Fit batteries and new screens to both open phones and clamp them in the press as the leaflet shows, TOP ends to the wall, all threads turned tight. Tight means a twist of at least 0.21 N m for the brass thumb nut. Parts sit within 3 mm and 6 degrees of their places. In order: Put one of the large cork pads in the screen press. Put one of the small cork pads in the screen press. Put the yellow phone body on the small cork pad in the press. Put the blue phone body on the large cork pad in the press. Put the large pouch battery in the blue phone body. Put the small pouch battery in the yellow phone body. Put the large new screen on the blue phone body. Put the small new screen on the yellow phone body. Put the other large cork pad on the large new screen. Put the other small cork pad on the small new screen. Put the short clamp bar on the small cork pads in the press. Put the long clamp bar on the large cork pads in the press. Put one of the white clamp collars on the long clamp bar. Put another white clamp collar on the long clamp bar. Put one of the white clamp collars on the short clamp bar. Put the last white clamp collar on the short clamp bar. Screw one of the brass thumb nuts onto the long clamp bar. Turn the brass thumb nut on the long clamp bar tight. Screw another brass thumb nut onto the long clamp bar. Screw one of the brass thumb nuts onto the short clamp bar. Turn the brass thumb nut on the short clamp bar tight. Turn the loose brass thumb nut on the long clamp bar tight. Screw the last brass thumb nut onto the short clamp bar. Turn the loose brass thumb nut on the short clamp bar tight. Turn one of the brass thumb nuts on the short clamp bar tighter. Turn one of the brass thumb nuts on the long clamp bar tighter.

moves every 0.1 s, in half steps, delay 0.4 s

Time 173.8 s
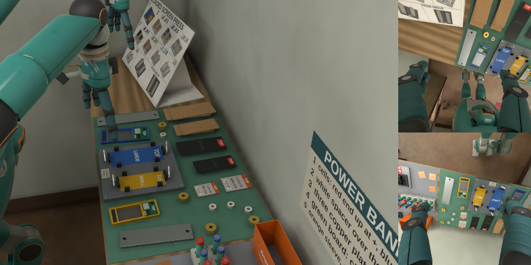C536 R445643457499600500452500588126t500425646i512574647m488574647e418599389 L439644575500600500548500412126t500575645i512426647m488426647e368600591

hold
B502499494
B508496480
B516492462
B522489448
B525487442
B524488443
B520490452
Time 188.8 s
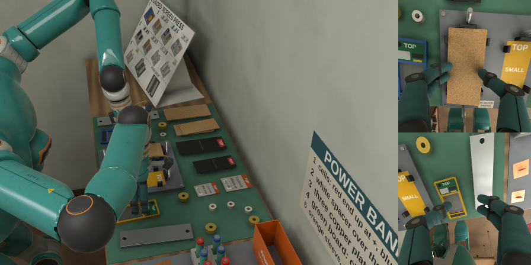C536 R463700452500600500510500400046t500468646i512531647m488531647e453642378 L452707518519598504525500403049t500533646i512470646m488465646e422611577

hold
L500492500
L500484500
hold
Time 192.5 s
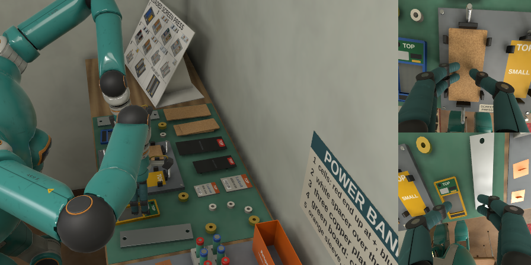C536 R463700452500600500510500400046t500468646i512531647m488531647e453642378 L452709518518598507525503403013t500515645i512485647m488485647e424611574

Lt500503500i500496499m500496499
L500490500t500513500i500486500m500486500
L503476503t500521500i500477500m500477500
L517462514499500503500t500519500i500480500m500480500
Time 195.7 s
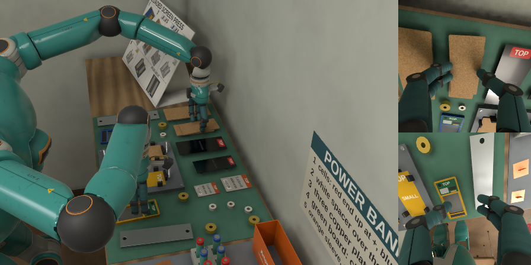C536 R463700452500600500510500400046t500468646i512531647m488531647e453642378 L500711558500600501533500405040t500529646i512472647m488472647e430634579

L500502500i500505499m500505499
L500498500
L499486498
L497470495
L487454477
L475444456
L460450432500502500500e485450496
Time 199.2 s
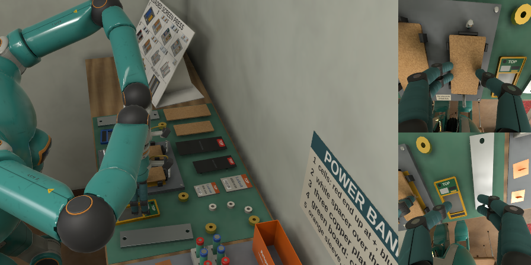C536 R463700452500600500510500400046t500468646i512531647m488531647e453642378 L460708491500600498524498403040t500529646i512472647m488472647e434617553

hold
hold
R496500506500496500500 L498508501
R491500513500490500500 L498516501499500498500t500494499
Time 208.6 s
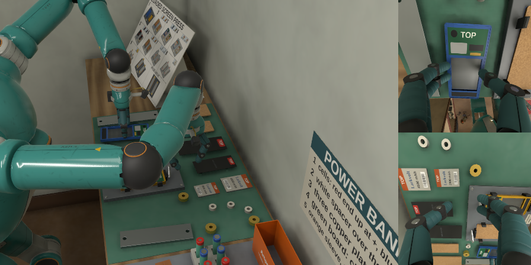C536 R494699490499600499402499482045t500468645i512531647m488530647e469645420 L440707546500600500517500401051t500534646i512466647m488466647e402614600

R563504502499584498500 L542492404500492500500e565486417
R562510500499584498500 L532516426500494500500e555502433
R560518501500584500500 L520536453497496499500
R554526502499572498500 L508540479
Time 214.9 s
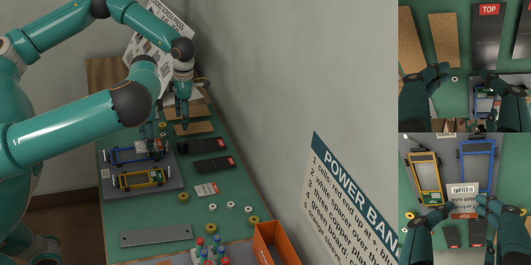C536 R461699513499600500474500597038t500472645i512527647m488527647e463620441 L487699544500600500515500401055t500537646i512465647m488465646e425621580

R441534520e442438566
R451538518e446452564
R476532509502502499500e471482538
R492522502e493500514
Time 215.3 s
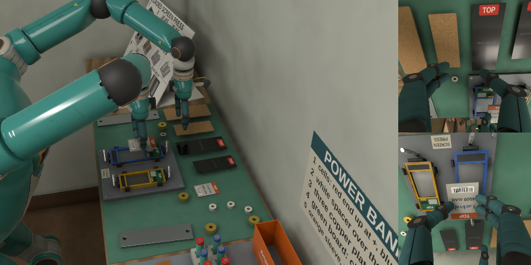C536 R454701515499600500474500597038t500472645i512527647m488527647e457610447 L487698544500600500515500401055t500537646i512465647m488465646e425621580

Re500502504
R500500500
hold
hold
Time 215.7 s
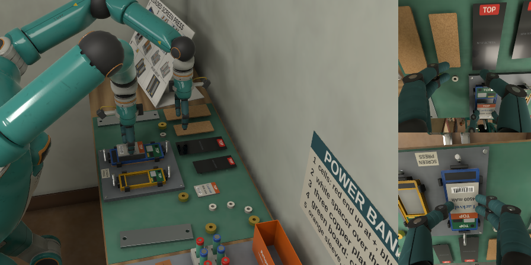C536 R448708517500600500476500597038t500472645i512527647m488527647e449604457 L487698544500600500515500401055t500537646i512465647m488465646e425621580

R502504499496498502500
R504510498489498505500
R504512498
R502508499497500503500
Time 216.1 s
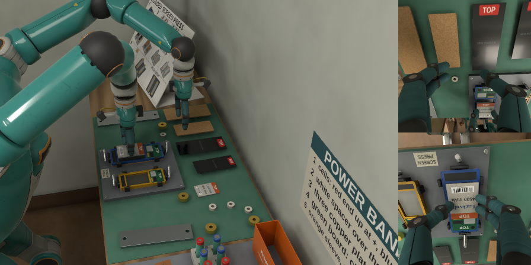C536 R448708517500600500476500597038t500472645i512527647m488527647e449604457 L487698544500600500515500401055t500537646i512465647m488465646e425621580

R500504500
R502502504
R502502504503500497500
R500504500507500497500
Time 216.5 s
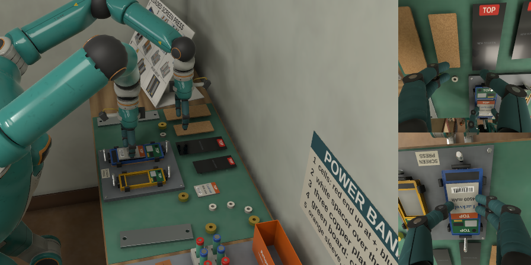C536 R448710517497600495475504597038t500472645i512527647m488527647e451607459 L487698544500600500515500401055t500537646i512465647m488465646e425621580

R498504496507500497500
R498502496505500497500
hold
R500502500
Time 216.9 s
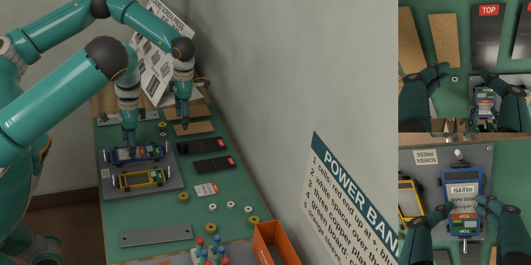C536 R448711517498600498475502597038t500471645i512527647m488527647e450607458 L487698544500600500515500401055t500537646i512465647m488465646e425621580

hold
hold
R500500500t500506499 L510500493500498500500
Rt500503499i500499499m500499499 L522500485500496500500
R500498500t500498500i500503500m500503500 L537502474500492500500
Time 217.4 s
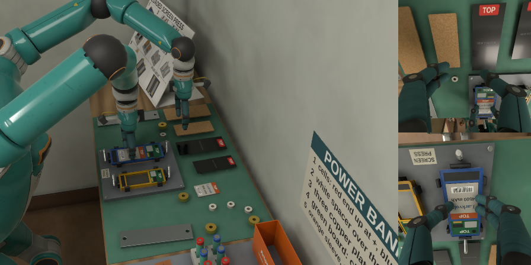C536 R448711517499600500475500597038t500471645i512527647m488527647e450606458 L487698544500600500515500401055t500537646i512465647m488465646e425621580

R500494500t500496500i500505500m500505500 L550504466500490500500
R502484499500498500500t500495500 L553518462500490500500
R505474496500492500500t500497500 L547532467500490500500
R517464490500472500500 L530534479
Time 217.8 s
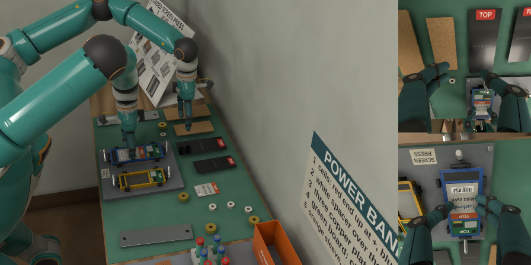C536 R448711517499600500475500597039t500471645i512527647m488528646e450606458 L492698540500600500518500402055t500537646i512465647m488465646e429622575

R529460482500452500500t500504500i500495500m500496500 L512526492
R541464474500434500500m500495500 L502514499
R549474468499420498500t500504500i500495500
R556484468501414497500t500504500i500496500m500496500
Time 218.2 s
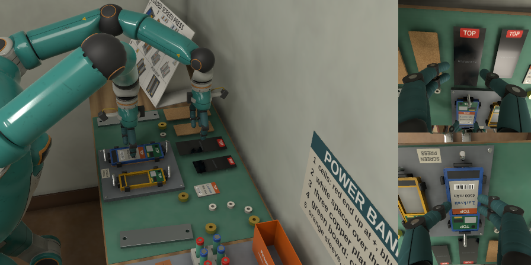C536 R450706515499600500465500594047t500467645i512531647m488531646e451604454 L501704534499600500525500403055t500537646i512465647m488465646e436630564

R556492468500412500500m500498500
R555498466500412500500m500498500
R555500466501412497500t500502500i500497500m500498500
R555500466501410497500t500499500i500499500m500501500
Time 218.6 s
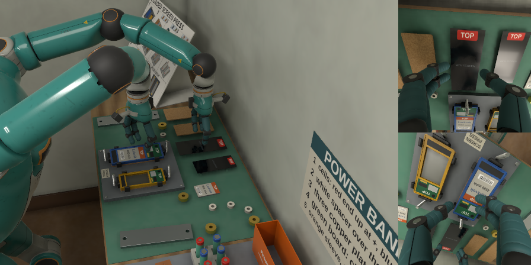C536 R460699509499600500420500560037t500472645i512526647m488527646e457607442 L502706534500600500525500403055t500537646i512465647m488465646e436631564

R554500469499410498500t500501500i500501500m500499500e513524466
R554502469499412498500i500501500e511522471
R553502467499412498500t500501500i500501500m500499500e511524471
R555500466499412498500e510524473
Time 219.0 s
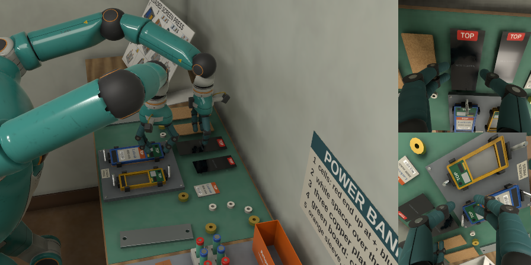C536 R472699502499600500400499496033t500474645i512523647m488525646e462615432 L502706534500600500525500403055t500537646i512465647m488465646e436631564

R555502466500410500500e509526472
R554500469502410499500e507524472
R553502467502410499500e507524477
R553510467499412498500
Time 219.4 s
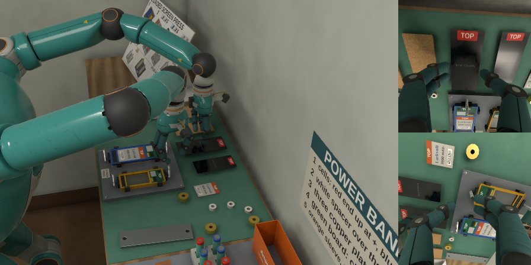C536 R484699495500600499424499435033t500475645i512524647m488524646e464620425 L502706534500600500525500403055t500537646i512465647m488465646e436631564

R552514469499414498500
R547526472500424500500
R537532476500440500500
R523534487501462497500
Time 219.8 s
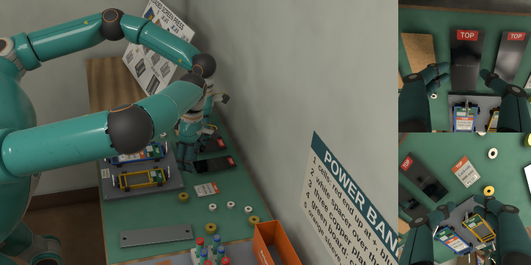C536 R496700488500600500482500402033t500475645i512524647m488524646e466626420 L502705533500600500525500403055t500537646i512465647m488465646e436631564

R509528496501482497500
R502516499500494500500 L500500500
hold
R500500500
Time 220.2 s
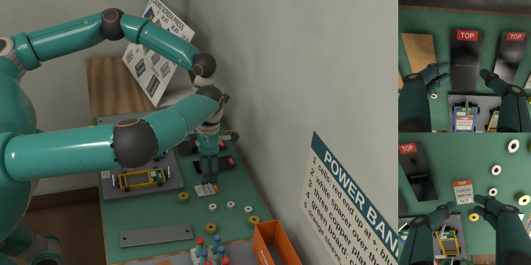C536 R504706483500600500527500404033t500475645i512524647m488524646e468633419 L502706534500600500525500403055t500537646i512465647m488465646e436631564

hold
R500500500
R501508502
R501518502
R501526502
R501528502500498500500
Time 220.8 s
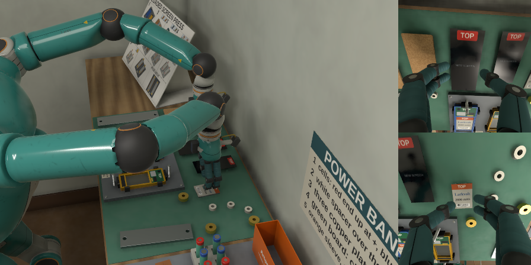C536 R505709483500600500530500405033t500475645i512524647m488524646e468634419 L502706534500600500525500403055t500537646i512465647m488465646e436631564

R499524503
R500516500t500503500i500495500m500496500
R500508500t500504500
R500504500t500504500i500495500m500496500
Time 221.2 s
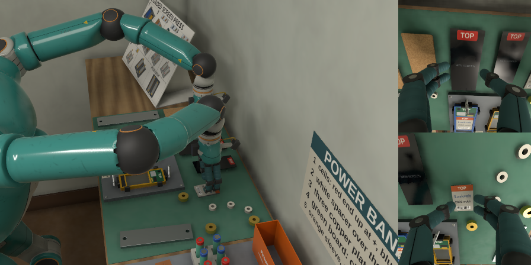C536 R505713483499600500530500405033t500475645i512524647m488524646e468636420 L502706534500600500525500403055t500537646i512465647m488465646e436631564

Rt500499500i500494500m500496500
Rm500501500
Rt500503499i500497499m500498499
R498502501500500500500t500507498i500496498m500497499
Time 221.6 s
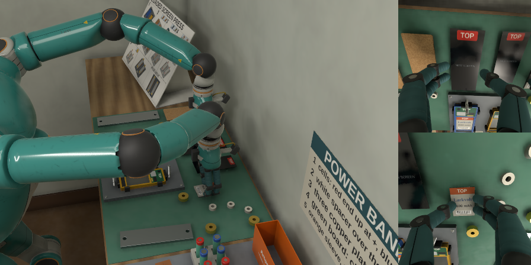C536 R505716483500600500531500405028t500477645i512521647m488521647e469638420 L502706533500600500525500403055t500537646i512465647m488465646e436631564

hold
R500496500
R500486500
R496472502e496476502
R479456503e493464494
R460442503500502500500e490460483
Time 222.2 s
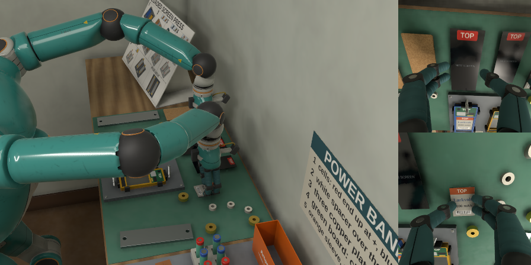C536 R505716483500600500531500405027t500476645i512521647m488521646e469637420 L502706534500600500525500403055t500537646i512465647m488465646e436631564

R433442507
R409452509500504500500
R397470510
R390486511498504501500
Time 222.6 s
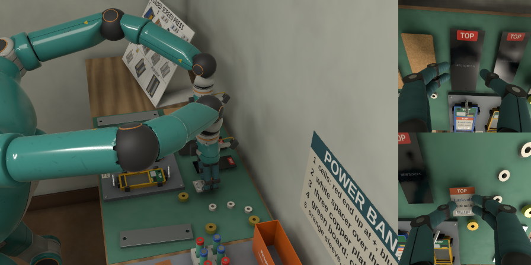C536 R501708483500600500530500405027t500476645i512521647m488521646e467631418 L502706534500600500525500403055t500537646i512465647m488465646e436631564

R389500512499504503500
R395510511501504502500e494482507
R411524508
R433536507
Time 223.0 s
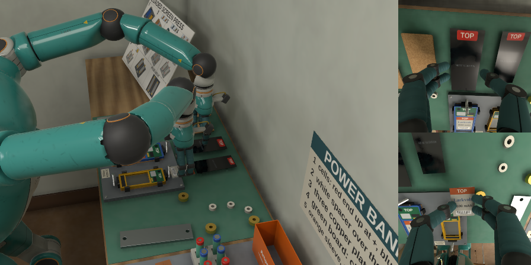C536 R481699485501600500528500404027t500476645i512521647m488521646e464623414 L502706534500600500525500403055t500537646i512465647m488465646e436631564

R462536504499502503500
R486528502
R496516500
hold
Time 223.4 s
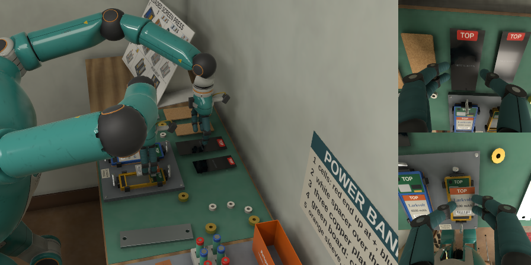C536 R460703487500600500526500403027t500476645i512521647m488521646e464622416 L502706534500600500525500403055t500537646i512465647m488465646e436631564

hold
R501506502494500501500
R500510504486498504500
R499510503
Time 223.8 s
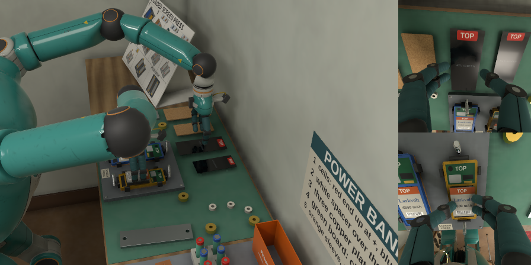C536 R456708487499600500525500403027t500476645i512521647m488521646e465624417 L502706534500600500525500403055t500537646i512465647m488465646e436631564

R501508502496500502500
R503504501
hold
R501502502505500497500
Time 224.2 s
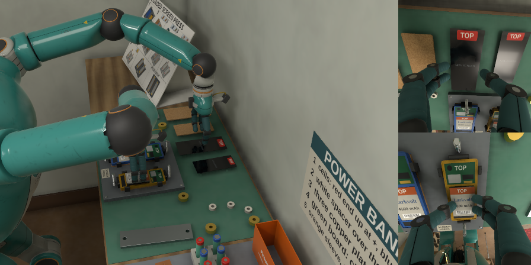C536 R456709488498600494526495404027t500476645i512521647m488521646e466625421 L502706534500600500525500403055t500537646i512465647m488465646e436631564

R499504498509500496500
R498504496509500496500
R498504496507500497500
hold
